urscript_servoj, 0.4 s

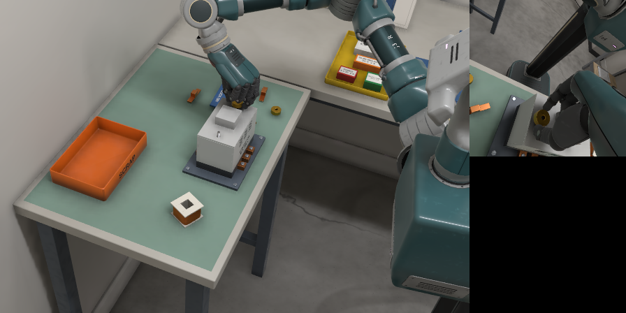R joints 125 49 -128 85 139 -109 -132, 453 -271 124, 1 0 -100, -95 32 -1, 15, tips 16 25 124, 16 64 125, 7 45 63, -10 43 56, -22 42 51. Torso joints 526. Base. Camera 294 740 977, 11 -70 -71, -97 -22 7
servoj([2.1898, 0.8626, -2.2294, 1.4789, 2.4314, -1.8958, -2.3011])
rq_move(216)
set_thumb([0.016, 0.025, 0.124])
set_index([0.016, 0.064, 0.125])
set_middle([0.007, 0.045, 0.063])
set_ring([-0.010, 0.043, 0.056])
set_little([-0.022, 0.042, 0.051])
set_torso([0.526])
set_base([0.000, 0.000, 0.0000])

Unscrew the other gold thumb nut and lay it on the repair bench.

servoj([2.1869, 1.1532, -2.0882, 1.6123, 2.4434, -1.5380, -1.4602])
rq_move(208)
set_thumb([0.016, 0.023, 0.123])
set_index([0.015, 0.067, 0.125])
set_middle([0.007, 0.044, 0.065])
set_little([-0.021, 0.042, 0.051])
set_base([0.000, 0.000, -0.0003])
